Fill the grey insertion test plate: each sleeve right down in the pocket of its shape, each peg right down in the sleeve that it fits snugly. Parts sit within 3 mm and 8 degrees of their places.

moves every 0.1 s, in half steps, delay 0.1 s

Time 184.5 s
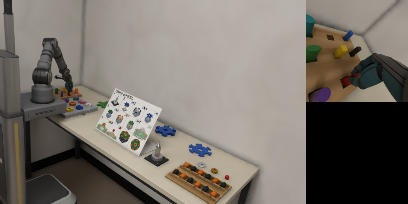C520 R344685781500600500519500598007t513529604i518548605m503550605e334581702

R597432480500492500500
R625444469500488500500
R642462456500484502500
R650472442500482502500
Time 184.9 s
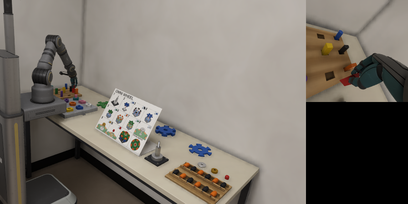C520 R357675779500600500516500599007t513529604i518547605m503550606e344575696

R649478424500478502500t500511497
R642480408502476500500t500512496i500491497
R631484389502476500500t500514495m501493497e613500388
R615484373502476500500t500516494i499490496
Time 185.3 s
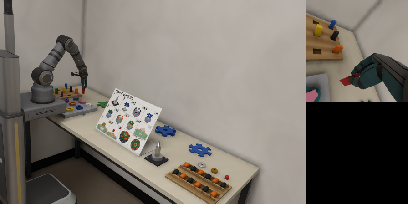C520 R380671767500600499504501600007t513529604i518547605m503550606e366573684

R598486358500476502500
R578488347500476502500
R560492342500480502500
R542498342500484502500
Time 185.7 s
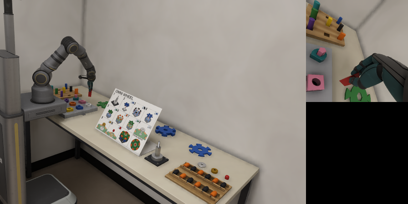C520 R397669743500600500489500599006t512529604i518546605m504550606e378572659

R528500359498488502500
R517502385498490502500
R509502420
R504504454
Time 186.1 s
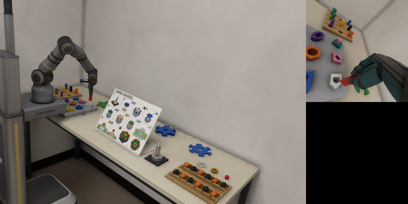C520 R401668723500600501482499598006t512529604i518546605m504550606e376570648

hold
Rt502511497i500494498m500495498
hold
hold
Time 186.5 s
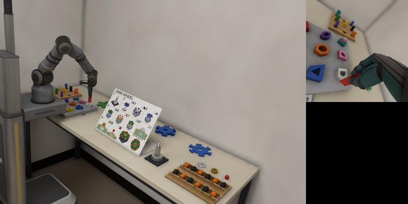C520 R401669717500600500481500598006t512529604i518546605m503550606e375570645

B498504500
B493514500
B485528501
B477541501
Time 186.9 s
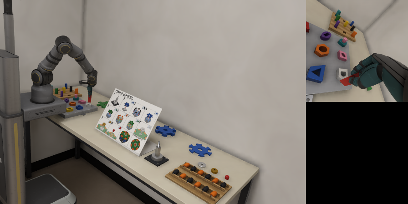C520 R399669718499600500481500598006t513529604i518546605m503550606e369570647

B473548502
B472550502
B475546502
B480537501
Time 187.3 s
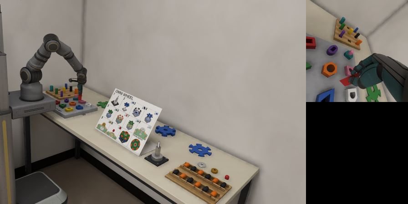C520 R379669722499600500480500598006t513529604i518546605m503550606e353570650

B488522500
hold
hold
hold
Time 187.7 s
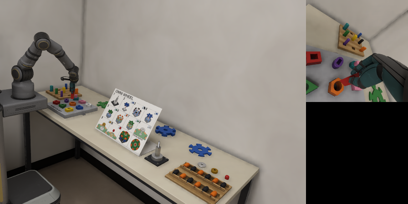C520 R367669724500600500480500598006t513529604i518546605m503550606e342570653

hold
hold
hold
hold
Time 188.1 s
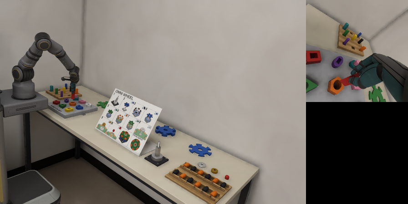C520 R368669724499600500480500598006t513529604i518546605m503550606e342570653

R521498481500496500500
R544496462500492500500
R573500435500484500500t500511496i499493497
R587508423500480500500
R579524429500482500500
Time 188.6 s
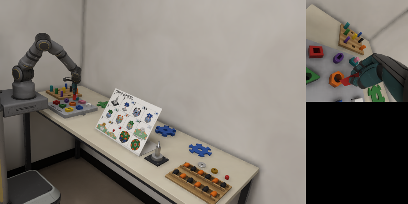C520 R375669718500600500475500597006t513529604i518546605m503550606e344572649

R558536446498488500500
R533532469t502513495i499493497m501494497
Rt502515495i499492497
R506506496500498498500t502511497i499494498m500495498
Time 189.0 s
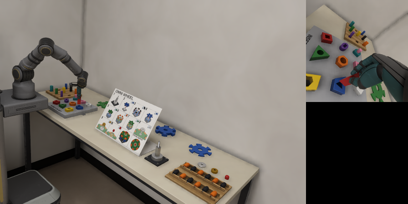C520 R384673709499600500468500595006t512529604i518546605m503550606e350577646

Rm500495498
hold
Rt501511496
R498500502
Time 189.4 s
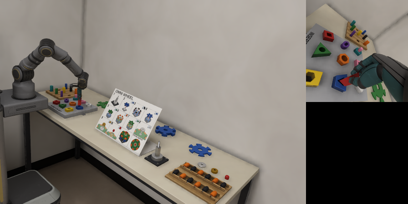C520 R384674709500600500468500595006t513529604i518546605m503550606e350577646

R498502504500500498500
R498504504
R498506504502498496500
R498508504
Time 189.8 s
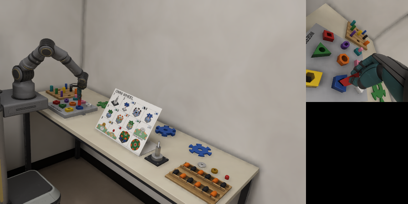C520 R384674709501600500468500595006t513529604i518546605m503550606e350577646

R500512502
R500514502
R500514500
R500514500
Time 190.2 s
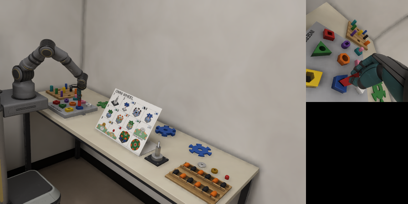C520 R384676710502600501467500594006t513529604i518546605m503550606e351578646

R500514500
R500516500t500510497i499493497
R502516502
R502514500
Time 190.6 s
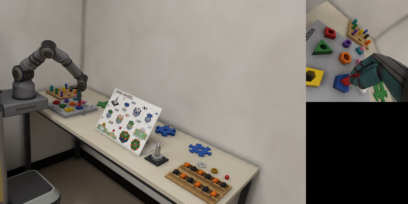C520 R384679710502600501467500594006t512529604i518546605m503550606e352580646

R502514500
R500514500
R500516502
R500516502
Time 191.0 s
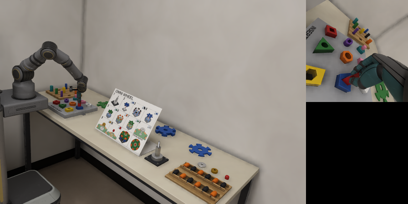C520 R384681710502600501467500594007t512529604i518546605m503550606e354581646

R500514502
R500514500
R500514500
R502516500
